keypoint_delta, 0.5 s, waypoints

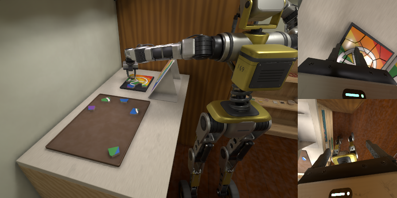R 557 183 1023, 0 100 0, 100 0 6, 110. L -139 536 1178, -2 95 32, 100 0 6, 43. Base. Camera 1441, 0 54 84, 100 0 0

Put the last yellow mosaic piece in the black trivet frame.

R500500500 L500510500490499499509499500 B500500500
